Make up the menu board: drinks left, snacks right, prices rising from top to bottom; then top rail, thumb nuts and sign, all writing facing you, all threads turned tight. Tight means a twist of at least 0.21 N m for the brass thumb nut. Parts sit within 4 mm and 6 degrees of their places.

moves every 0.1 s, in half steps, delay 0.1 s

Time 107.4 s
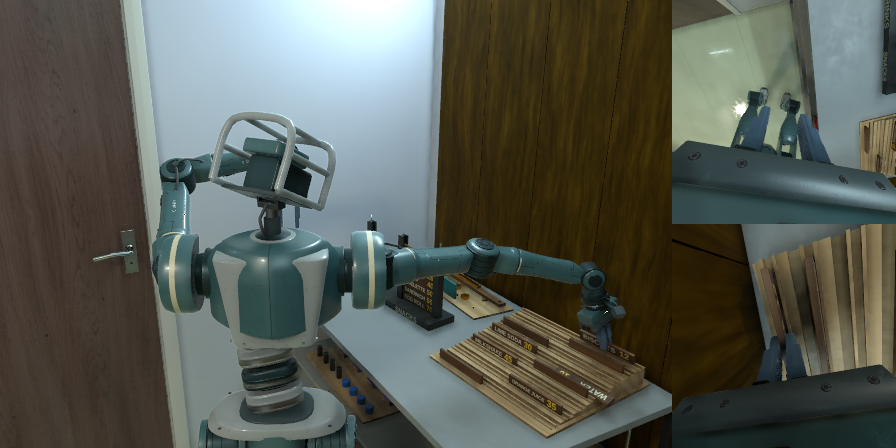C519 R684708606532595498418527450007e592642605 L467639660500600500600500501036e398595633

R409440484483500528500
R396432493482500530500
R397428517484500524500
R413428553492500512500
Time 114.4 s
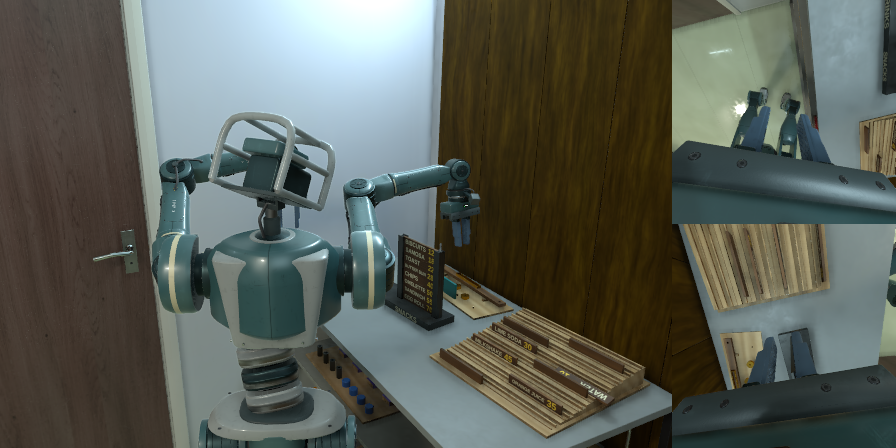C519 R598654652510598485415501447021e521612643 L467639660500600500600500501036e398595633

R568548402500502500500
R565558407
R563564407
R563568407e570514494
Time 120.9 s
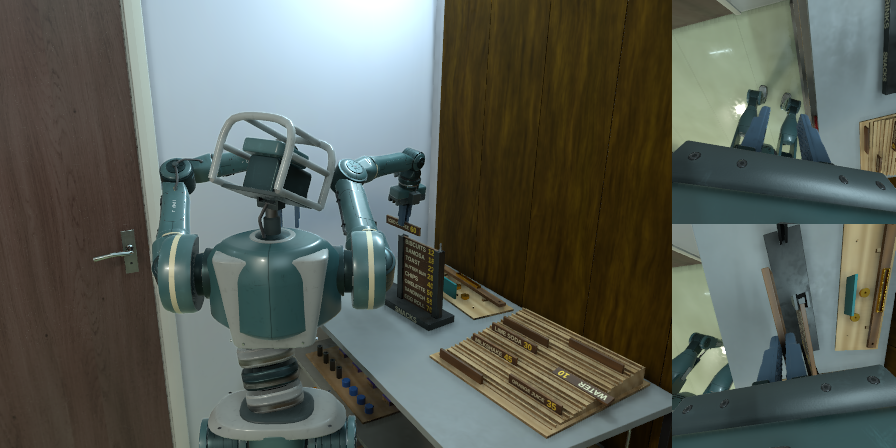C519 R555651700492599515584499554007e510598636 L467639660500600500600500501036e398595633

B514506500
B528512500
R497502507500500500500 B540518500
B548521500
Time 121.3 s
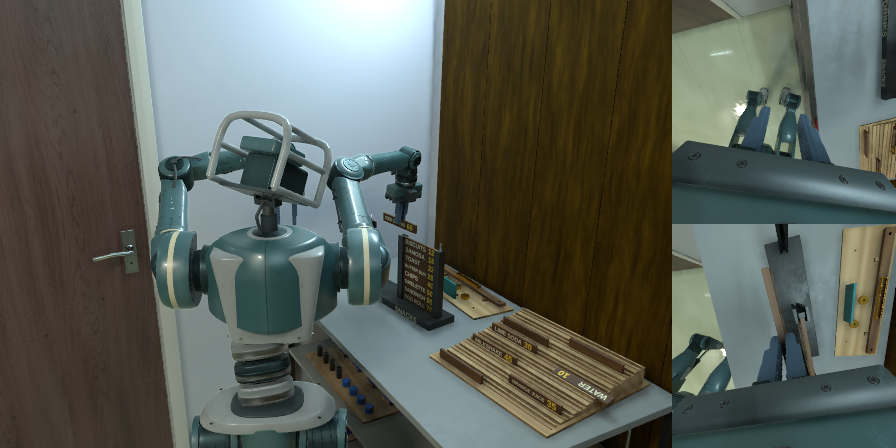C519 R552651708492599515584499554007e507598642 L464638667500600500600500501036e395595639

B550521500
B547520500
B540517500
R500500498 B527512500
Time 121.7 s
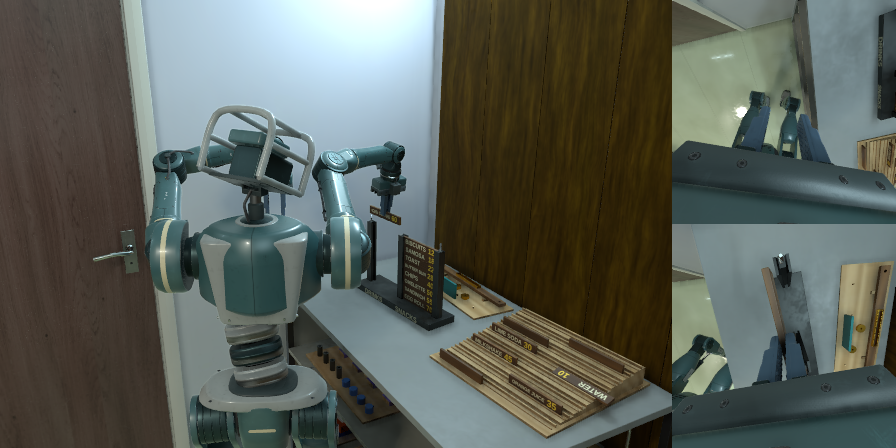C519 R542651730492599515584499554007e497598663 L454639689500600500600500501036e386595660

B512505500
hold
hold
hold
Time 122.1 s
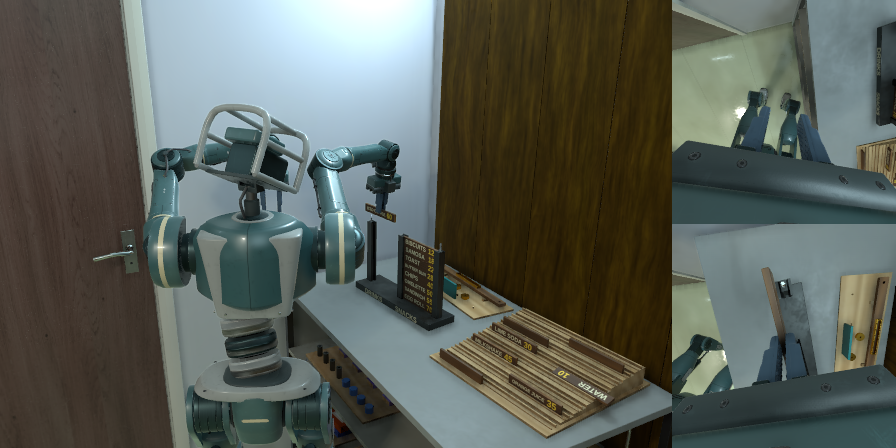C519 R540651734492599515584499554007e494598671 L452639694500600500600500501036e382595667

hold
hold
hold
R499520496
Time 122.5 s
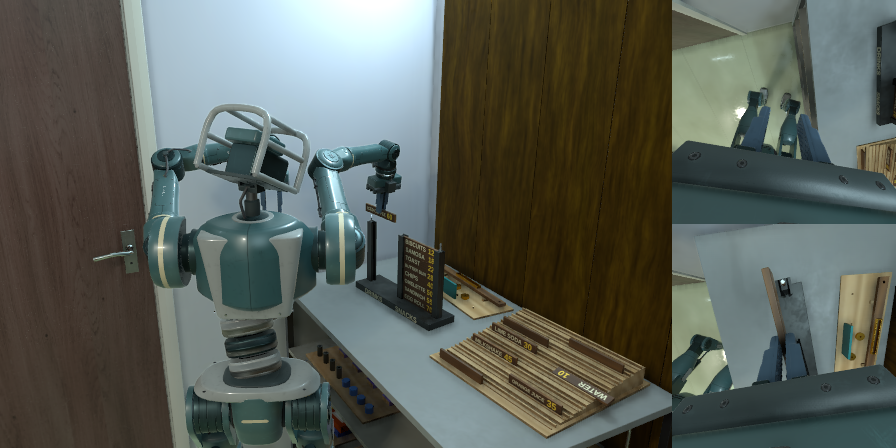C519 R540651734492599515584499554007e494598670 L452639694500600500600500501036e382595667

R498536492
R499526494
R502508498
hold
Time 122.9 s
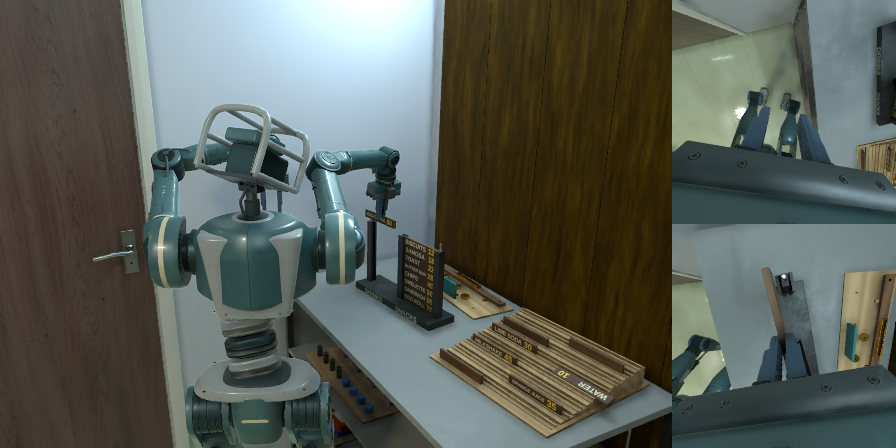C519 R540657733492599515584499554007e493599671 L452639694500600500600500501036e382595667

hold
R523506493493500495500
R542514487486502491500
R533520491489502494500
R510522498
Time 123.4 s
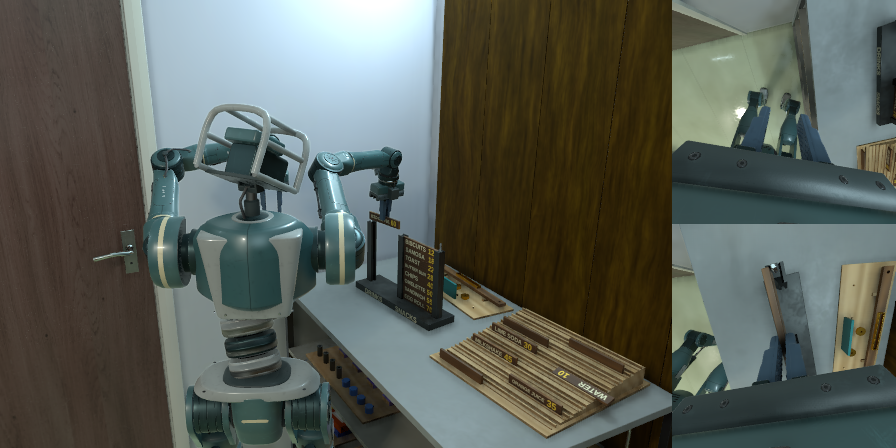C519 R544658732495599510584499553007e495601672 L452639694500600500600500501036e382595667

R498514502502500500500
R495508505504500501500
R497510505509500504500
R500520502512500508500
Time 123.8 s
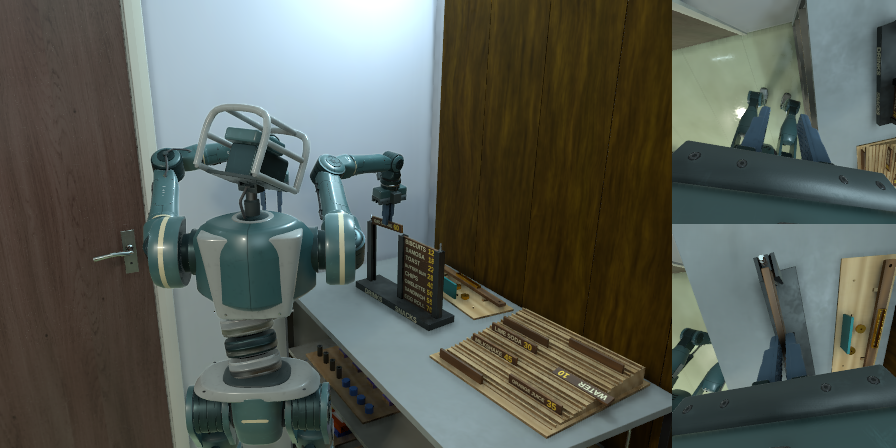C519 R545661732496599509585499553007e496602673 L452639694500600500600500501036e382595667

R500540500509500506500
R500560500
R500582500
R500596500
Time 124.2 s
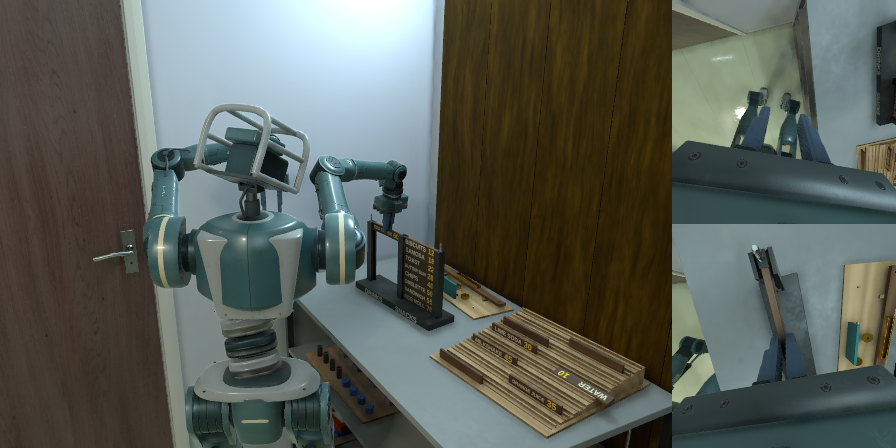C519 R546672732492598516585499553007e495606674 L452639694500600500600500501036e382595667

R500602500
R500604500
R502600500
R500600500
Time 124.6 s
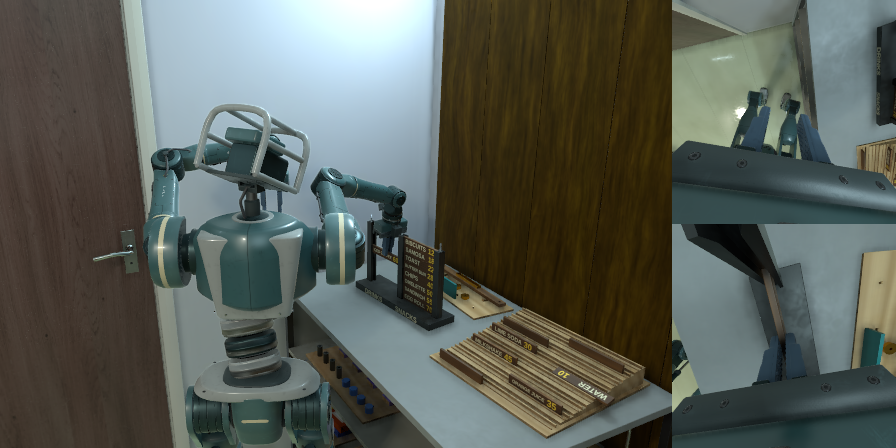C519 R546692732492598515585499553007e496614677 L452639694500600500600500501036e382595667

R500592500
R500580500e518538509
R500556500e518526507
R500532500e507518503
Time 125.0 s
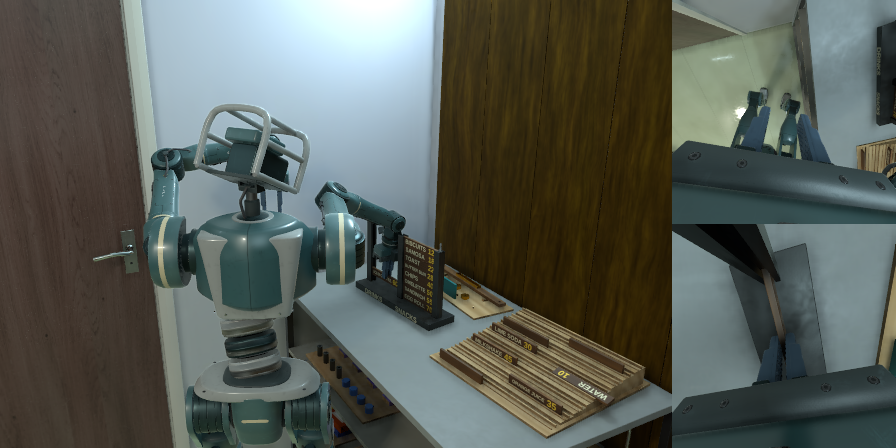C519 R546713733492598515584499553007e499625680 L452639694500600500600500501036e382595667

R500514498
R500504500
R500500500
hold
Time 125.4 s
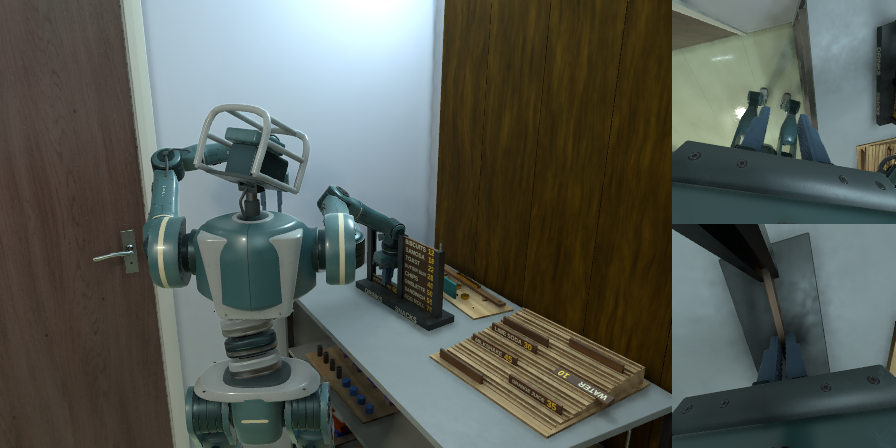C519 R546717732492598515584499553007e500627681 L452639694500600500600500502036e382595667

R500500500500500500514
hold
hold
hold
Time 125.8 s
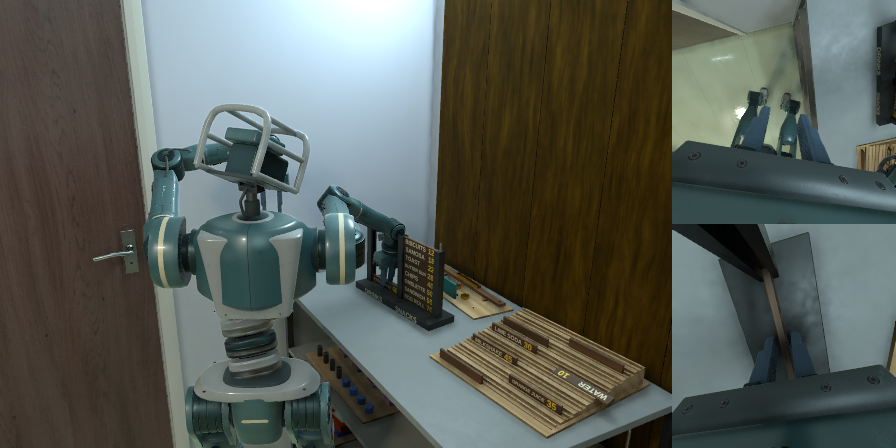C519 R546717732492598515584499553021e500627680 L452639694500600500600500501036e382595667

R500496500
R500472500
R500444500
R500410500
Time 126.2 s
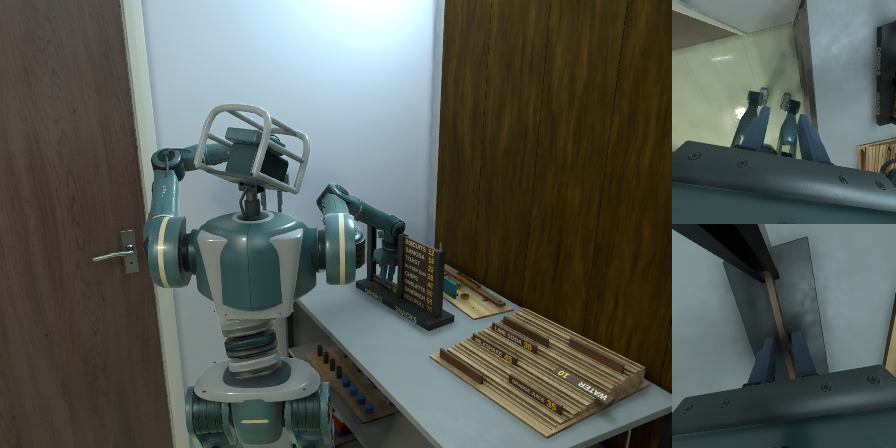C519 R546713732492598515584499553021e500626680 L452639694500600500600500501036e382595667

R500384500
R500370500
R500368498
R500368500
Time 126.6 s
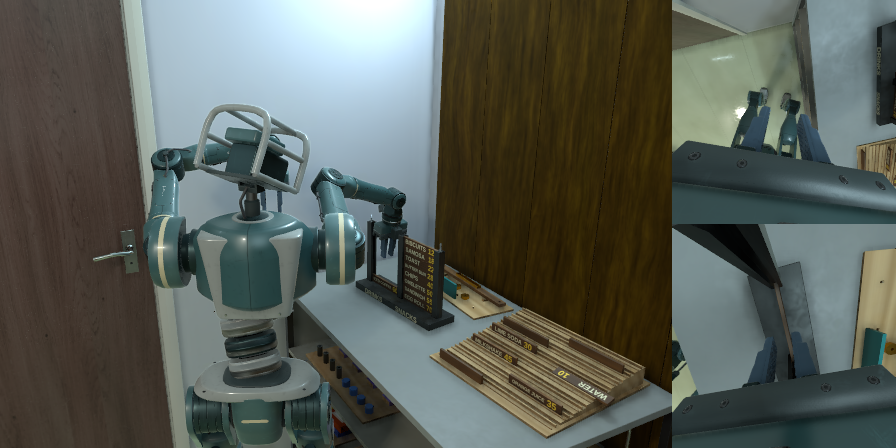C519 R546687732492598516585498553021e496613677 L452639694500600500600500501036e382595667

R502368498
R513376483500512500500
R527394462500528500500
R549438429500550502500
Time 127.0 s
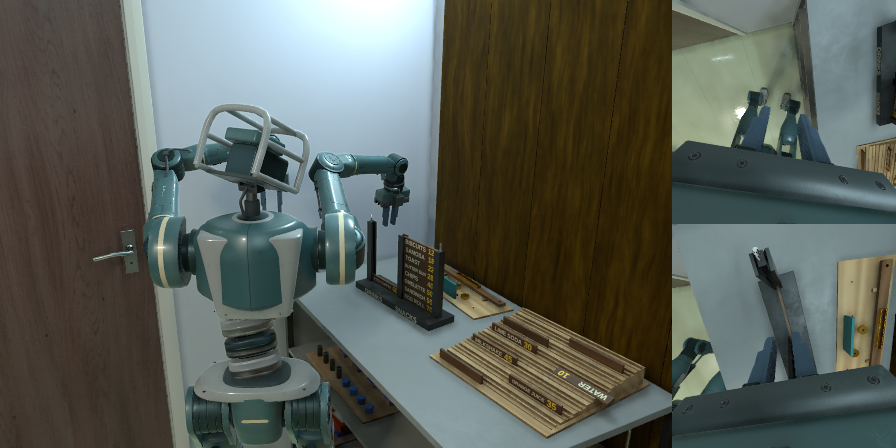C519 R548659729493598516588498547021e495600672 L452639694500600500600500501036e382595667

R565482401500568502500
R575500389498578500500
R577500386498580500500e500484490
R578500384500580500500
